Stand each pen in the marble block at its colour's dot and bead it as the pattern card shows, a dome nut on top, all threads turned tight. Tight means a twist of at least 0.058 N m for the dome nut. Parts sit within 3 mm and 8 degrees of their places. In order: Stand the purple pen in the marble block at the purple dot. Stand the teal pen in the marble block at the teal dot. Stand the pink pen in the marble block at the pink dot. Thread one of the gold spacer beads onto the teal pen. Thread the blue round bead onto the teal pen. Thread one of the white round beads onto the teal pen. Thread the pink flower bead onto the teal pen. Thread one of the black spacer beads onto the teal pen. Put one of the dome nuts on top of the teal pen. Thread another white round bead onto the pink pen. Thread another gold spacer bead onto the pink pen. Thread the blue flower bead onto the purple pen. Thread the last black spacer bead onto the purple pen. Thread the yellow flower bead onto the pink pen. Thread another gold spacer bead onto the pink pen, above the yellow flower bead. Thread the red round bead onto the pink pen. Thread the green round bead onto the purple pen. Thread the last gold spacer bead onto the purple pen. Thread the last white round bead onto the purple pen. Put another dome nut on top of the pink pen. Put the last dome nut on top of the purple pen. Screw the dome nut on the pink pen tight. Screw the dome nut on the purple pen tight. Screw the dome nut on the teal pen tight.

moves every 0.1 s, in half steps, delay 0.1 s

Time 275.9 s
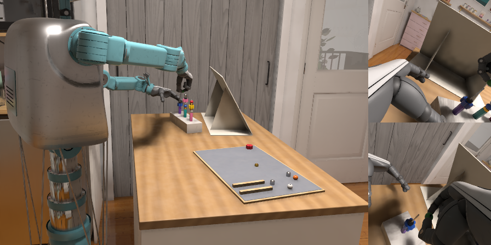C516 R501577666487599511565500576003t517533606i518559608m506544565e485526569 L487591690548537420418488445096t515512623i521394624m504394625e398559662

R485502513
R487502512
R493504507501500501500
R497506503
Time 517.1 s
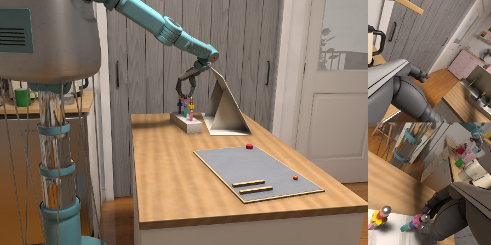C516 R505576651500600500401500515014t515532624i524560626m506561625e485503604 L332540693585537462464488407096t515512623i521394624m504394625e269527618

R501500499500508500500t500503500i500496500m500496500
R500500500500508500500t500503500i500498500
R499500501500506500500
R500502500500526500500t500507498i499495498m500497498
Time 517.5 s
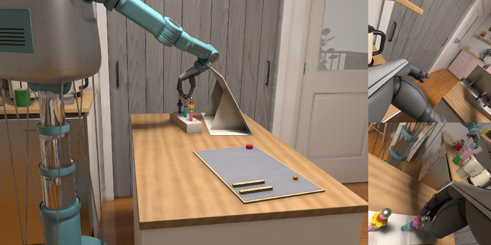C516 R505576651500600500402500520009t515534624i524558626m506558625e485504602 L332540693585537462464488407096t515512623i521394624m504394625e269527618

R500502497500564500500t501516494i498491496m499493496
R502500496500594500500t502519493i498489496m499491496e512512375
R499498496503606500500t502516494i498492497m500493497
R499498499503604500500t503514495
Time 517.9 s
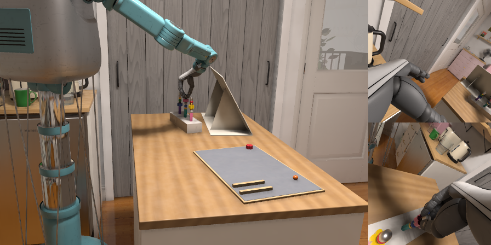C516 R505577650501600499430501572004t514537623i524555625m506556624e487506580 L332540692585537462464488407096t515512623i521394624m504394625e269527618

R499498499501596501500
R500498500500588500500t503513496
R497500500501582499500t503510497i499494498m499496498e500476446
R494500502503578500500t503508498i500495499e479512458
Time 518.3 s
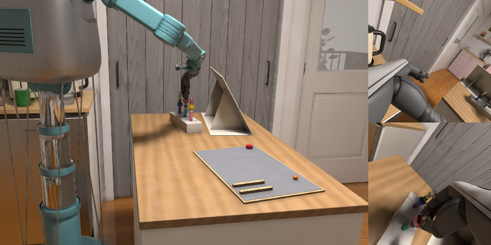C516 R505577650501600498489502599004t514536624i523556625m506556624e488501565 L332540693585537462464488407096t515512623i521394624m504394625e269527618

R494498502503576500500m500497499e455550465
R497500500503584500500m500497499
R500500500501592499500t502506498i499496498m500498499
R501500501500598500500t502502499i499498499m500499500
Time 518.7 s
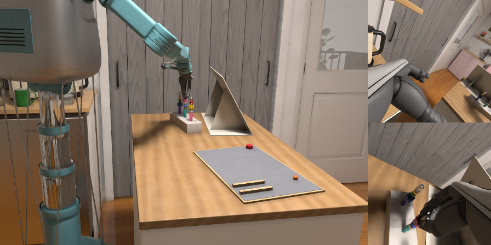C516 R504576651500600500547500588004t515536624i524555625m506556625e476515560 L332540693585537462464488407096t515512623i521394624m504394625e269527618

R501500501500604500500
R500500503499608499500t502504498
R498500504497608500500t502508498i499496499m500497499
R497500505497608500500t502510497i499495498m500496498
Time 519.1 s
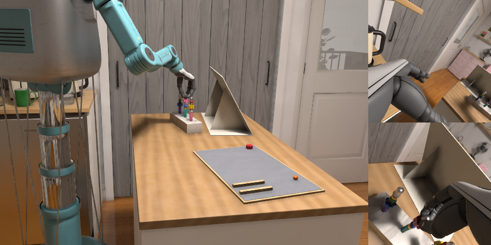C516 R504576651499600500595500530006t515536623i524556625m506557625e458531573 L332540693585537462464488407096t515512623i521394624m504394625e269527618

R497500503497608500500t502510497i498494498m500495498
R497500503497608500500t502510497i498494498
R497500505499606501500e483486617
R497500505499606501500t502509497
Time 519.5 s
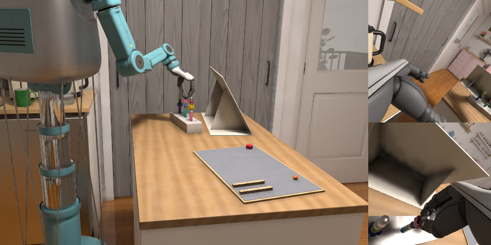C516 R504576651499600501588501453004t516536624i524555625m507556625e449534597 L332540693585537462464488407096t515512623i521394624m504394625e269527618

R500498506499606501500i499495498
R498498504499606501500t502508498m499497499
R498498504499604501500
R497498505499572501500
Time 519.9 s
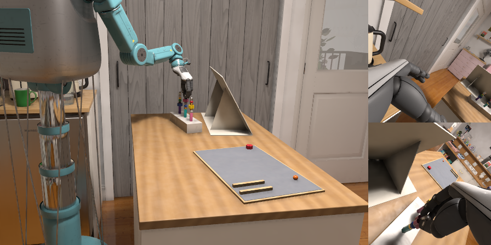C516 R505576651500600501530501405005t515536624i524555625m506556625e451524619 L332540693585537462464488407096t515512623i521394624m504394625e269527618

Rt501507498i499496499
Rt501505499m500498499
R499498501500500500500i499496499
hold
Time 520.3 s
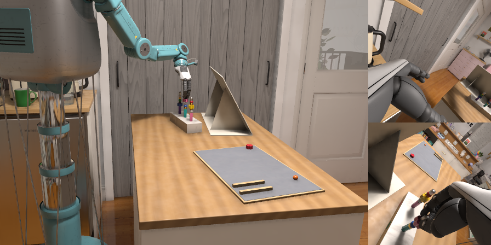C516 R504576652500600500517500402005t515536624i524556626m506556625e452521623 L332540692585537462464488407096t515512623i521394624m504394625e269527618

Rt501504499i499497499
Rt501503499m501499499
Rt501502499i500498499
R500500500500498500500t500501500i500499500m500499500
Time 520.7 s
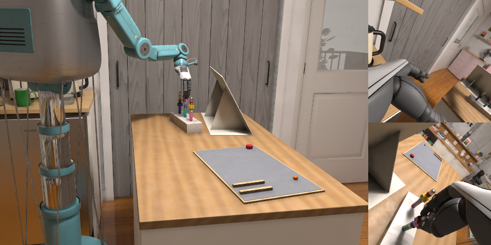C516 R504576652500600500517500402006t515535624i524556626m506557625e452520623 L332540693585537462464488407096t515512623i521394624m504394625e269527618

R500500500500494500500t500501500i500501500m499500500
R500500500500492500500t500499500m499501500
R499500499500488500500t500498500i500502500m500502500
R499500499500456500500t500497500i500503500m500503500e488532460
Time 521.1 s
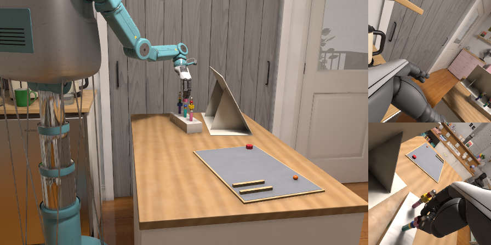C516 R504576652500600500523500403009t515534624i524557626m506558625e451522622 L332540693585537462464488407096t515512623i521394624m504394625e269527618

R499500499500418500500t500495500i500506500m500505500
R499502499500398500500t500497500i500506500m500505500
R497502497500394500500
R499500499500394500500m501502500e510530384
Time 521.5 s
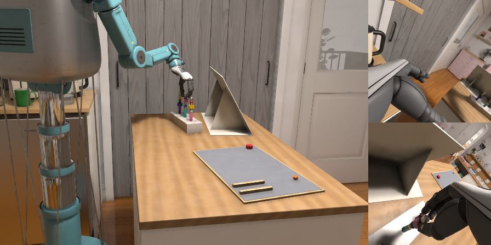C516 R504576651500600500579500439018t515530624i524563626m506563625e448532603 L332540693585537462464488407096t515512623i521394624m504394625e269527618

R499500499500394500500
R500500497500392500500
R500500497501392501500
R503500497501394501500e561466390
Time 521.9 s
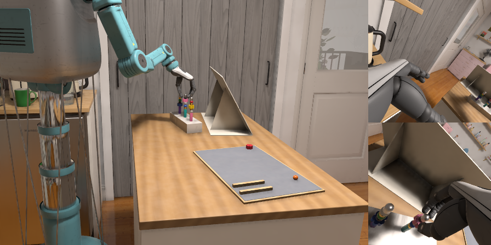C516 R503576651500600499599500514019t515530624i524564626m507564625e455533579 L332540693585537462464488407096t515512623i521394624m504394625e269527618

R503500497501394501500
R504500499501394501500
R504498499501394501500
R504498499503402503500
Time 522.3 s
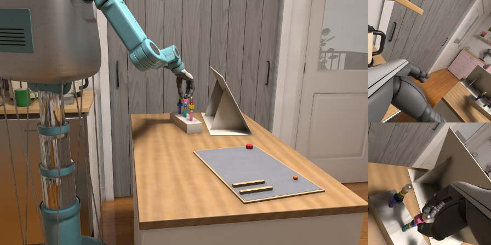C516 R503577651501600498560501580019t515530624i524564626m507564625e472519561 L332540692585537462464488407096t515512623i521394624m504394625e269527618

R507498499503410503500
R510498499501418501500
R513496499501426501500
R513496499501430501500
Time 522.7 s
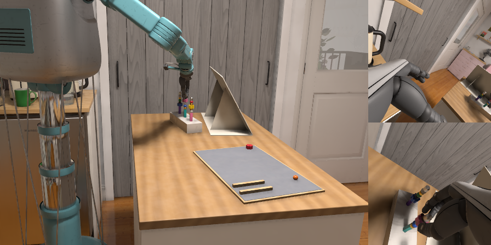C516 R503577650501600499501501600019t515530624i524564626m507564625e487502563 L332540693585537462464488407096t515512623i521394624m504394625e269527618

R511496501501426501500
R507498502500416500500
R504498504503404500500
R501498504501396501500
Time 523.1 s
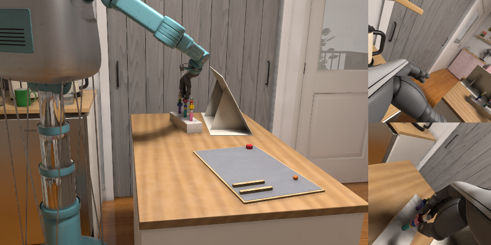C516 R505577650501600500444500583019t515530624i524564626m507564625e488505575 L332540692585537462464488407096t515512623i521394624m504394625e269527618

R501498504500394500500
R503500503499394499500
R501498501499406499500
R501496501499444499500
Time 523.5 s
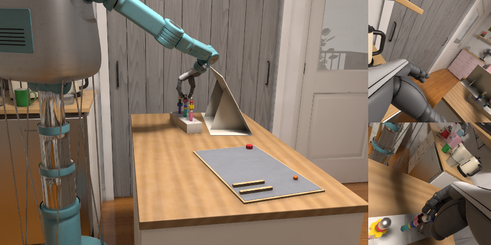C516 R505576651500600502403499522019t515530624i524564626m507564625e486504601 L332540693585537462464488407096t515512623i521394624m504394625e269527618

hold
hold
R501500499
hold
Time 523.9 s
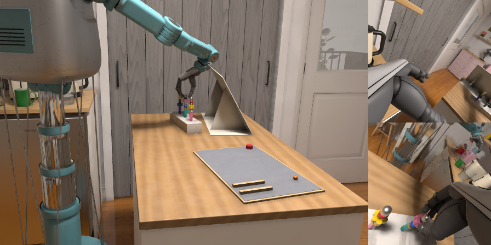C516 R505576651500600501401500514019t515530624i524564626m507564625e485503604 L332540692585537462464488407096t515512623i521394624m504394625e269527618

Rt500502500i500498500m500499500
R500500500t500505500i500494500m500495500
R500500500500504500500t500505500
R500500500500508500500t500505500i500495500m500495500
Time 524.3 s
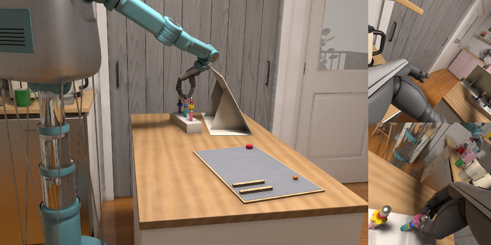C516 R505576651500600501401500515011t515533624i524560626m507560625e485503604 L332540693585537462464488407096t515512623i521394624m504394625e269527618

R500500500500508500500t500504499i500497499m500499500
R500500500500506500500t501511497i499494498m499496498
R500500500500508500500t502515495i498492497m499494497
R501502499500536500500t502513495
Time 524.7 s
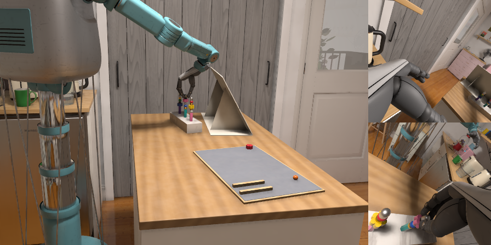C516 R505576651500600501402500521006t515537624i524558625m506558625e485504601 L332540693585537462464488407096t515512623i521394624m504394625e269527618

R500502497500576500500t501512496m500494498
R499500496500600500500t501510497e511506370
R499498496500606500500
R500500497501602501500t502509497m500495498
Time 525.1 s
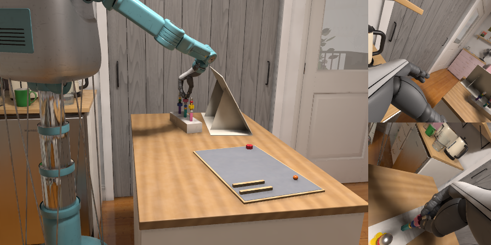C516 R505576650501600499434502575005t514537624i523556625m506558625e488505579 L332540692585537462464488407096t515512623i521394624m504394625e269527618

R499500499503594500500t503509497i499495498m500496498
R497500500503586500500t503508498i499496499
R496500501503580500500t503507498m500497499e499484453
R494500502501574501500e476522460
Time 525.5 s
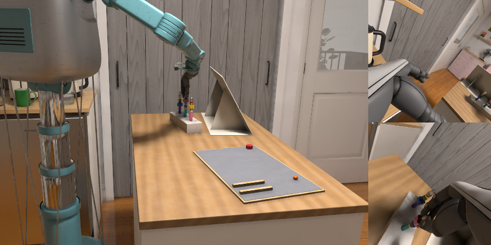C516 R504576650501600499493501600005t514537624i523557625m506558625e488501564 L332540693585537462464488407096t515512623i521394624m504394625e269527618

R494500502501576501500t502506498e452556467
R499500501500584500500i500496499m500497499
R500500500501592499500t502505499i500497499m500498499
R501500501501600499500
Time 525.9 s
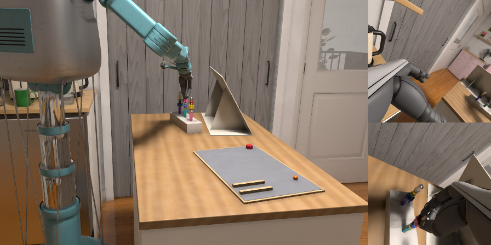C516 R504576651500600500550500586005t514537624i524556625m506558625e476515560 L332540693585537462464488407096t515512623i521394624m504394625e269527618

R501500501499606499500
R500500503499608499500t502504498i499498499
R498500504499608499500
R498500504499608501500t502503499m500499499
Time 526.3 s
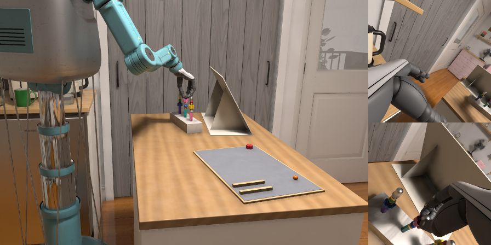C516 R504576651500600501597500526006t514536624i524556625m506558625e457531574 L332540693585537462464488407096t515512623i521394624m504394625e269527618

R498500504499608501500t502506499m500498499
R498500504497606500500t503510497i499496498m500496498
R497500505497606500500t503512496i499495498m499495498e486486617
R497500505497606500500
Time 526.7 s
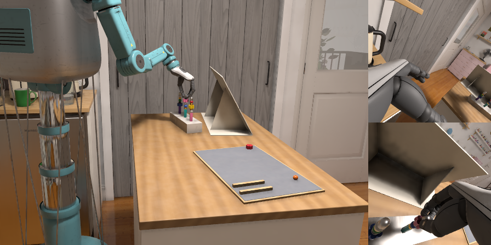C516 R504576651500600501587501450005t515537624i524556625m506558625e449533598 L332540693585537462464488407096t515512623i521394624m504394625e269527618

R500498503499608501500t502510497i499496499
R500498503499606501500m500494498
R498498504499598501500i499495499
R498498504499562501500
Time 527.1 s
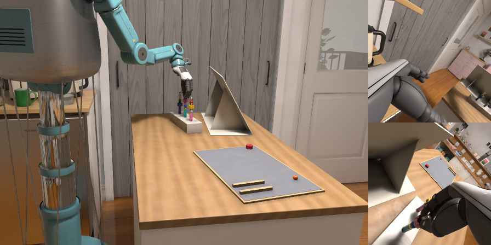C516 R504576651500600501527501404004t514537624i524556625m506558625e451523620 L332540693585537462464488407096t515512623i521394624m504394625e269527618

Rt503509498i499496499m500495498
R499498501500504500500t503507498m500496498
R499498501t503506498i499497498
Rt503504499i499498499m500497499
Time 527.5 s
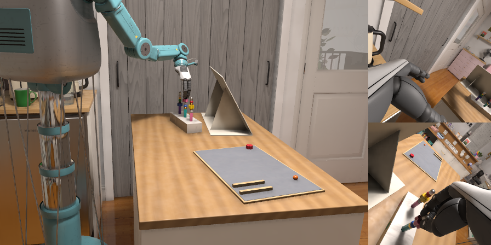C516 R504576652499600500517500401005t514537624i524556625m506558625e453521623 L332540692585537462464488407096t515512623i521394624m504394625e269527618

Rt503503499i499499499m500498499
Ri499498500m500497499
hold
R500498500t502505498m500496498
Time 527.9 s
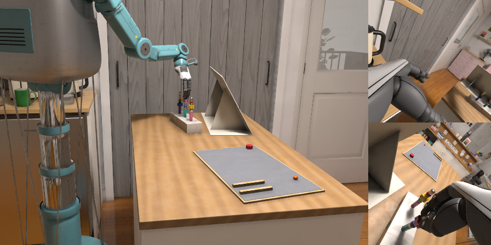C516 R504576652499600500517500401006t515537624i524557626m506559625e453521623 L332540693585537462464488407096t515512623i521394624m504394625e269527618

hold
Rt501505499
Rt501505499i500497499
Rt501506498m500496498
R500498500500498500500t501503499i500498499m500498499
R500498500500496500500t500500499i499500500m499500500
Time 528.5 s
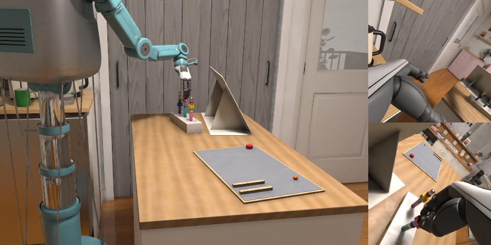C516 R504576652499600500518500402005t515537624i524556626m507558625e452521622 L332540693585537462464488407096t515512623i521394624m504394625e269527618

R500500500500494500500t500499500i499501500m500501500
R500500500500492500500t500498500i499502500m500502500
R500500500500470500500t500498500i500503500m500503500
R499500499500432500500t500497500i500504500m500503500e484544437
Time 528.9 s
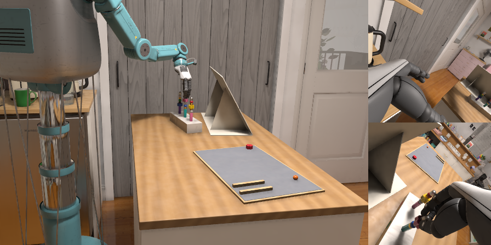C516 R504576652499600500529500404010t515534624i523558626m506561625e451523620 L332540693585537462464488407096t515512623i521394624m504394625e269527618

R497500497500402500500t500496500i500504500m500504500
R497502497500392500500i500505500m500502500
R499500499500392500500
R499500499500392500500e519520379
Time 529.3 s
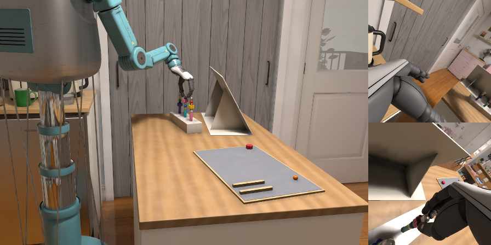C516 R504576651500600499586500450018t515531624i523563626m506564625e450533599 L332540692585537462464488407096t515512623i521394624m504394625e269527618

R500500497501392501500
R500502497501392501500
R501500499503416500500
R501498499503458500500
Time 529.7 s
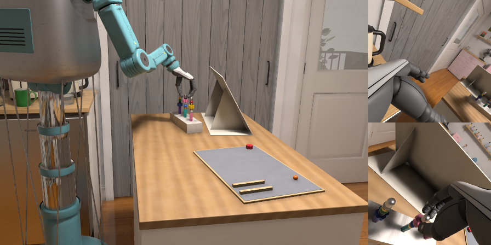C516 R503576651500600499598500521018t515531624i523564626m506564625e457532576 L332540692585537462464488407096t515512623i521394624m504394625e269527618

Rt500499501
hold
hold
hold
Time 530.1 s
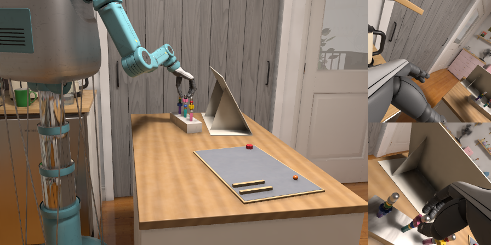C516 R504576651500600500597500526019t515530625i523564626m506564625e458531574 L332540693585537462464488407096t515512623i521394624m504394625e269527618

hold
R501502499
hold
hold
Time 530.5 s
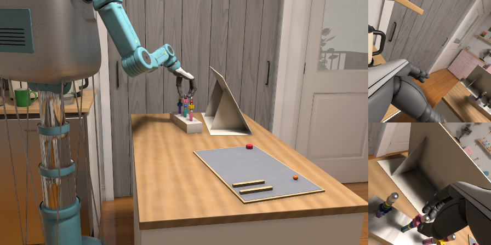C516 R504576651500600500597500526019t515530625i523564626m506564625e458531574 L332540693585537462464488407096t515512623i521394624m504394625e269527618

hold
R501500501500502500500t500507500i500494500m500495500
R500500503500506500500
R497500503500508500500i500494500m500495500
R499500501500508500500t500503499i500498499m500499500
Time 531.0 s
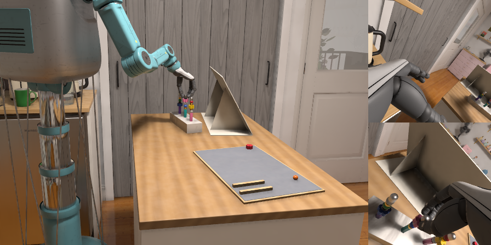C516 R504576651500600500597500522009t515535625i524559626m506559625e457532575 L332540693585537462464488407096t515512623i521394624m504394625e269527618

R500500500500506500500t501508497i500496498m500497498
R500500500500506500500m500498499
R500500500500508500500t501506498
R501500499500514500500t501507498i499496499m500497499
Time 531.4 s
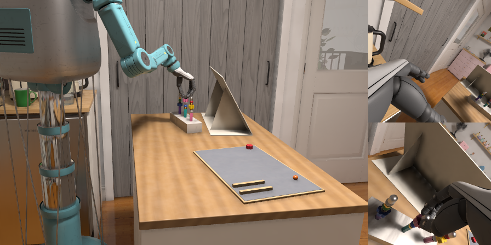C516 R504576651500600500599500517006t515538624i524558625m506559625e456532577 L332540693585537462464488407096t515512623i521394624m504394625e269527618

R501500499500546500500t501510497i499495499m500495498e484508546
R503500500500584500500
R500500503499602501500t502510497
R500500503497606500500t503511497
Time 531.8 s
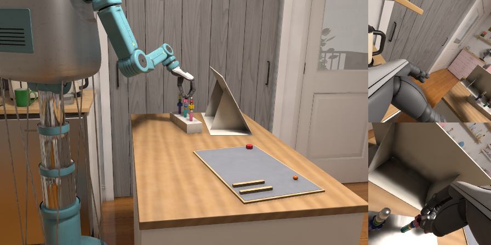C516 R504576651499600501594501467005t514538624i524557625m506558625e451534592 L332540693585537462464488407096t515512623i521394624m504394625e269527618

R500498503499606499500i498495498e492474614
R501498501499606499500
R504500502499606501500t505510497i499497499
R501500501499598501500t505508497m500496498
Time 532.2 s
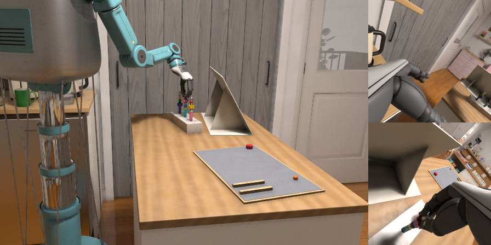C516 R505576651499600501543501410005t513538624i523556625m507559625e450526615 L332540693585537462464488407096t515512623i521394624m504394625e269527618

R499498501499562499500i500499500
Rt505507498
R500498500500504500500t504504499i499500500m499496498
Rt503505498i499499499m499495498
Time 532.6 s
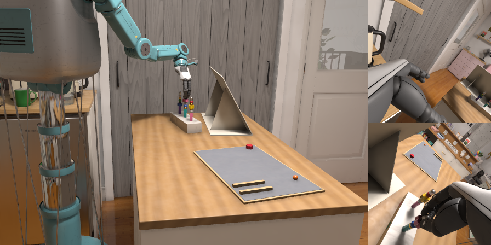C516 R504576651500600500517500401005t515537624i524557625m507559625e453521622 L332540692585537462464488407096t515512623i521394624m504394625e269527618

hold
R500500500t502506498i500498499
Rt502508498i500497499m500495498
Rt502511497i499496499m500494498
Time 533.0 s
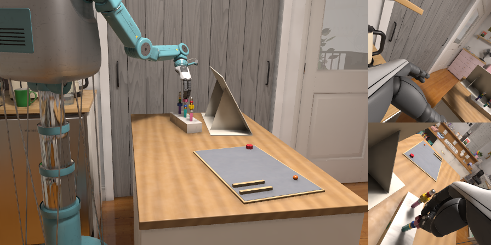C516 R504576652500600500517500401005t516537624i524557625m506559625e453521622 L332540693585537462464488407096t515512623i521394624m504394625e269527618

Ri499496499
Rt502510497m500494497
Rt501509497
Rt501507497i499497499m500495497
Rt501507498
R500498500500498500500t501504499i500499500m500497499
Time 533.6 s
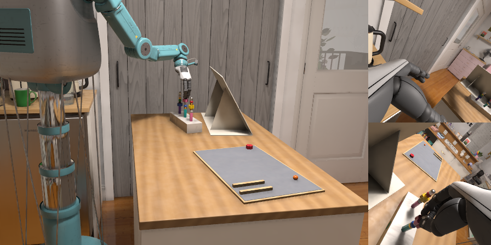C516 R504576651499600500517500401005t516538624i523557625m506559624e453521622 L332540693585537462464488407096t515512623i521394624m504394625e269527618

R500498500500496500500t500501500i501500500m500500501
R500498500500494500500t500499500i500501500m500501500
R499500499500492500500t500499500i500502500m500502500
R499500499500472500500t500498500i499503500
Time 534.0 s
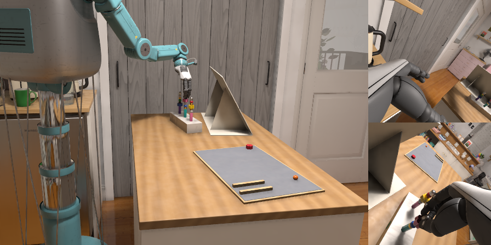C516 R504576651499600500521500402008t515536624i524558625m507560625e452522621 L332540693585537462464488407096t515512623i521394624m504394625e269527618

R499500499500438500500t500498500i500503500m500503500
R499500499500414500500t500497500i500504500m500504500
R499500499500404500500t500496500m500503500e490546404
R499502499500404500500t500496500m500501500
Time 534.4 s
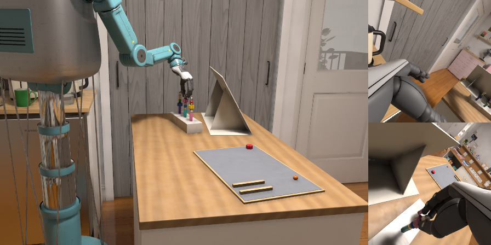C516 R504576651500600500570500429015t515533624i524562625m507564625e449531607 L332540693585537462464488407096t515512623i521394624m504394625e269527618

R499502499500404500500
R499500499501404501500i500501500e521512391
R500500497501402501500
R500500497500424500500
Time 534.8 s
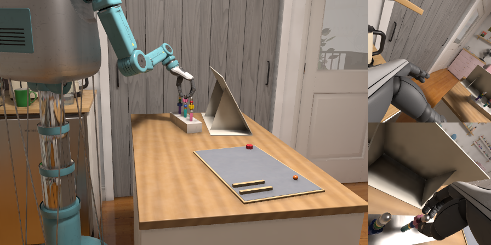C516 R504576651500600499600500492018t515530624i524564625m507564625e453534584 L332540693585537462464488407096t515512623i521394624m504394625e269527618

R501500499501464499500
R501500501
R501500501501500501500
hold
